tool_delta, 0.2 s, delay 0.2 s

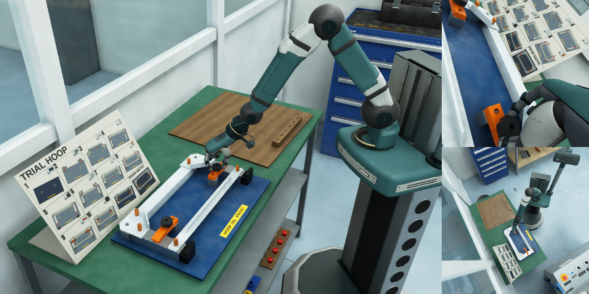R -10 849 1166, 0 100 8, -100 1 -5, 15, tips 15 26 124, 23 66 126, 7 45 63. Base. Camera 1746, 0 55 83, 100 -1 0

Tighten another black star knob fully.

R502499499501509512485t515531488i497472488m500499501 B500500501
